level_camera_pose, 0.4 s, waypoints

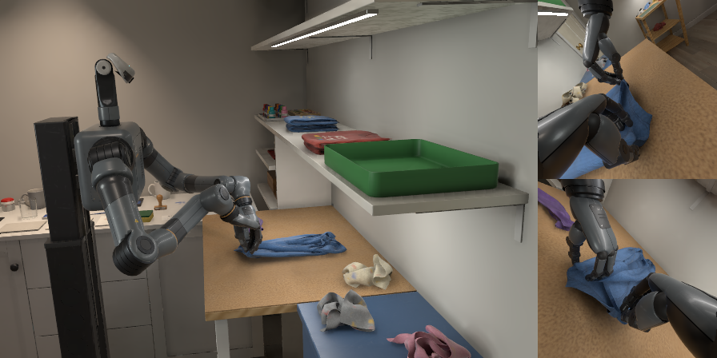R -96 578 1538, -1 100 1, 89 0 45, 0, tips 16 46 122, 24 57 125, 6 58 125, -13 51 121. L -103 614 1679, 2 100 0, -38 1 92, 35, tips 17 -23 123, 26 -72 125, 6 -76 125, -14 -67 121. Base. Camera 1463, -1 22 98, 100 4 0
R476644635499600501589500545000t500500500i500500500m500500500r500500500 L474654670502600500462501592035t500500500i500500500m500500500r500500500 B500500500

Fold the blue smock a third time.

Rt505527485i499483492m500488494 L474655670501600501462499592026t500494500i499508499m500499501r500508500
